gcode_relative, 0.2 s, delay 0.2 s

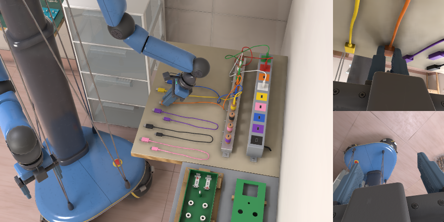R 441 -261 221, 0 0 -100, 0 -100 0, 94. L 283 321 21, -36 -44 -82, 77 -64 0, 15. Base. Camera 1222 -356 1387, -51 37 -78, 62 79 -3

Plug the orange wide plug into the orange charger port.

T2 G91 G1 X7.6 Y12.1 Z31.0 A5.6 B-5.4 C-1.2 S0.3
